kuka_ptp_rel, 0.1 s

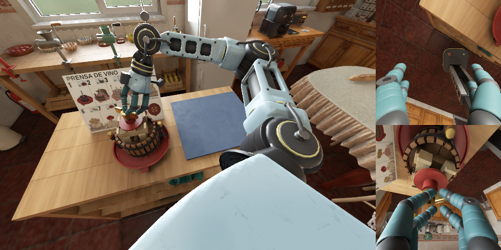R joints 98 58 -85 107 -64 74 52, 464 -129 272, 4 53 -85, -100 7 -1, 3, tips 19 -10 131, 19 9 131, -19 10 131, -19 -10 131. L joints 8 116 20 124 -52 97 -51, 327 306 345, 0 0 -100, 0 -100 0, 112, tips 19 66 131, 19 -66 131, -19 -66 131, -19 66 131. Torso joints 761. Base. Head -44 52. Camera 107 -53 584, 44 -43 -79, -69 -72 0

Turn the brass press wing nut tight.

R: PTP_REL {A1 0.12, A2 -2.25, A3 -0.60, A4 -0.21, A5 -0.82, A6 -1.24, A7 1.77}
R: GRIP(5.8)
L: PTP_REL {A1 -0.05, A2 -0.22, A3 -0.26, A4 0.27, A5 -0.32, A6 -0.23, A7 0.09}
SET_torso({t1 2.3})
